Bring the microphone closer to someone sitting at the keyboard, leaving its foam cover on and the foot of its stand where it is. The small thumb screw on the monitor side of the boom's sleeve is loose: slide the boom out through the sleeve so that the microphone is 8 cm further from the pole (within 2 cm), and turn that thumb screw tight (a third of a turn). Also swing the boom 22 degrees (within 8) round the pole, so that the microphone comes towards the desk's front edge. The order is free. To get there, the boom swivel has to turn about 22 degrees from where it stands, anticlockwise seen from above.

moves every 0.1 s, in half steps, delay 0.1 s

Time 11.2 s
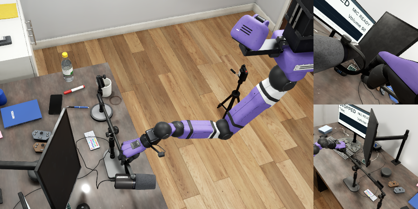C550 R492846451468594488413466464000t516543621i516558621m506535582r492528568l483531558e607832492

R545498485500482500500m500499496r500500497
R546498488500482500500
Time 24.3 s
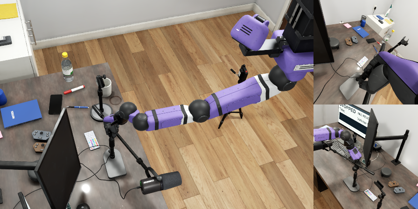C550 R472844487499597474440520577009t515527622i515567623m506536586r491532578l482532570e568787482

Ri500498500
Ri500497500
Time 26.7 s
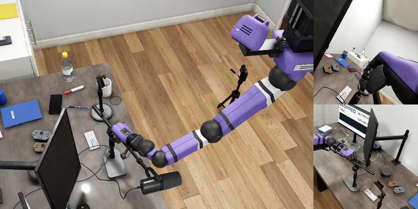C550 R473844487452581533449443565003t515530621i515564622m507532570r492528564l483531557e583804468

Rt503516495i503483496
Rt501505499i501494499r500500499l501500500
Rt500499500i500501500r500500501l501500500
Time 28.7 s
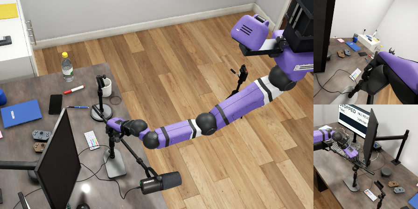C550 R472844487478598499439487578013t515525621i515570623m506536586r491531578l482533569e577799474

R496498505472500476500
R498502506470500475500
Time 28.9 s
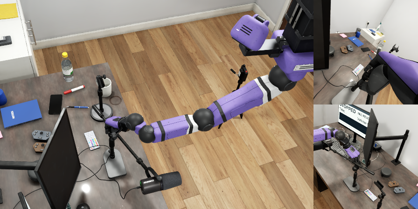C550 R472844487486598490438499579013t515525621i515570623m506536586r491531578l482532570e574794476

R496500505472500478500
R499498504482500485500
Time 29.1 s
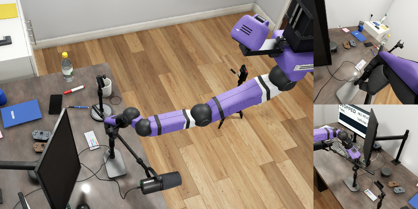C550 R472844487494598479439513578013t515525621i515570623m506536586r491531578l482532570e571790479

hold
hold
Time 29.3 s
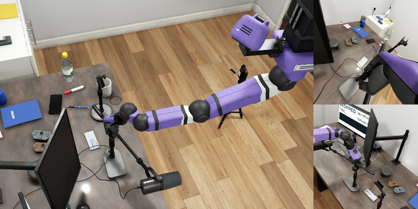C550 R472844487498597474440520577013t515525621i515570623m506536586r491531578l482532570e569787482

hold
hold
hold
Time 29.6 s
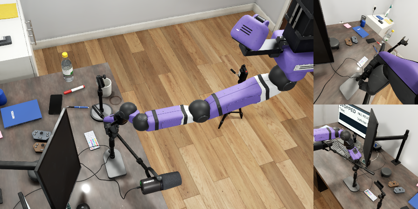C550 R472844487498597474440520577013t515525621i515570623m506536586r491531578l482532570e568787482

Rt500504500i500492499
hold
hold
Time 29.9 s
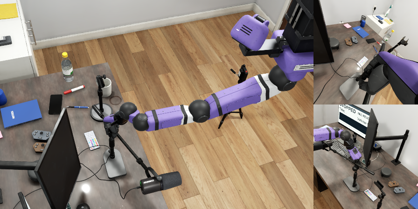C550 R472844487498597474440520577009t515527621i515566623m506536586r491531578l482532570e569787482

Rt500503500i500501500
Rt501506498i501494499m500500499r500500499l501500500
R500500500t502514496i503484497m500498496r500499496l501499497
Rt503520492i504477493l502499496
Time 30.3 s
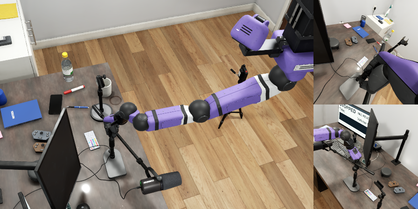C550 R472844487498597474440520577007t515529621i515566623m506536586r491531578l482532570e569787482

Rt502519493m500498496r500499496l502499496
R499498497505500504500t502522492i503477493m500498496r500499496l502500496
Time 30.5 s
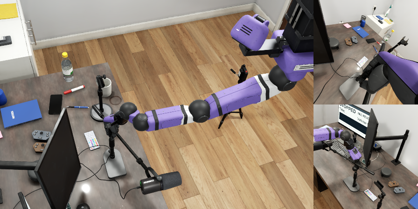C550 R472844487498597474440520578004t515530621i516564623m506535583r492531576l482531567e569787482

R499498496516498514500m500499496r500499496l501499496
R502498494527498521500m500499496r500499496l501499496
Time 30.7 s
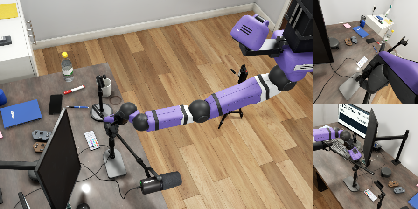C550 R472844487498597474440520578004t515530621i517563622m506534582r492530574l483531566e569787481

R504500495530500525500m500499496r500499496l501499496
R502500494530500525500m500499496r500499496
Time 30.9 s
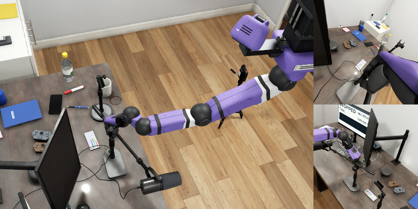C550 R472844487493598481439511578003t515530621i516564622m506533579r492530572l484530563e571791479

R502500494530500525500m501499496r500499496
R503500492530500525500m501499496r500499496l500501499
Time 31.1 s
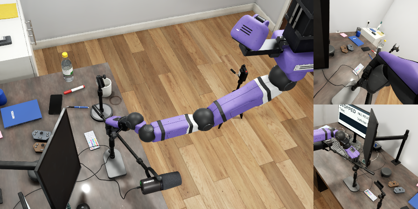C550 R472844487483598494438494579003t515530621i516564622m506532576r492529569l484530560e574795476

R502502494530500525500
R502502494532500525500m500500497r500500496l500501499
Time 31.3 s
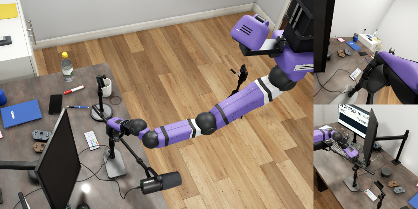C550 R472844487477597501439484578002t515530621i516564622m507532574r492528568l484530559e577799474

R502502494532500525500
R502504494530500525500
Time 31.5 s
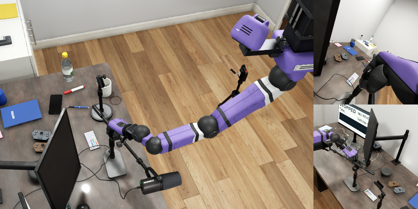C550 R473844487467593514441468575002t515530621i516564622m507531572r492528566l484530558e580802472

R502504494530500525500
R502504494525500519500
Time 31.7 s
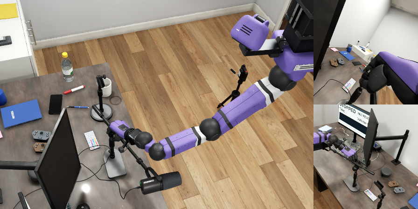C550 R473844487459588524445456571002t515530621i516564623m507532571r492528565l483531557e583804470

R501502496513500511500
hold
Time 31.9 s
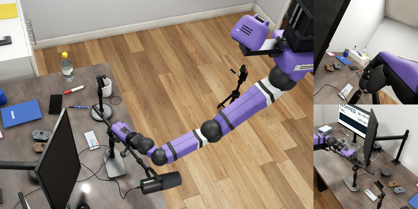C550 R473844487454583532448446566002t515531621i516564623m507532571r492528565l483531557e584804468

hold
Rt501510497i501488497
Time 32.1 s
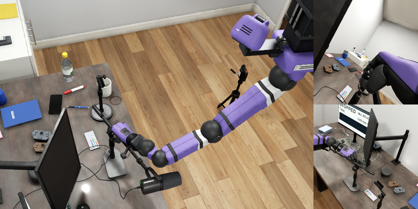C550 R473844487452582533449444565002t515531621i516565623m507532571r492528565l483531557e584804468

Rt500499500i500499500r500499500
Rt500498500i500501500r500500499
Rt500497500i500502500r500501500
Rt500497500i500503500r500501500
Rt500493500i500508500m500500503r500500503l500500502
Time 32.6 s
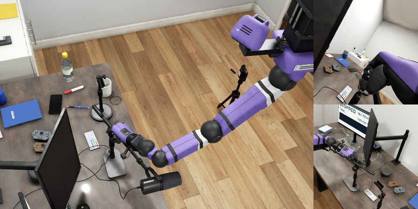C550 R473844486452581533449444565006t515528621i515568623m507532571r492528566l483531557e584804468

Rt500492501i500508500m499502510r499501507l499500508
Rm499502508l499500506
